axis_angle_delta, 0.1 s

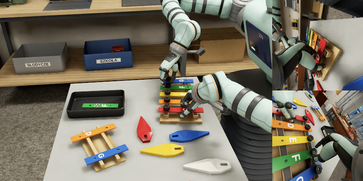R 483 24 854, 0 0 -100, 88 48 0, 16, tips 10 18 104, 14 58 105, 5 37 56. L 464 176 826, 53 -9 -85, 16 99 0, 17, tips 13 -19 105, 13 -60 106, 5 -38 56. Camera 669 954 1395, -6 -85 -52, -100 9 -4

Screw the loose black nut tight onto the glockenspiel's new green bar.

right position: 0.1 -0.9 2.9; rotation: -0.15 -0.47 0.87 4.0; gripper: 2.2; thumb: 0.2 -0.4 0.0; index: 0.0 0.5 0.0; middle: 0.0 0.0 0.5
left position: 0.0 0.1 1.1; gripper: 2.3; thumb: 0.0 0.4 0.0; index: -0.1 -0.5 0.0; middle: 0.0 0.0 0.4
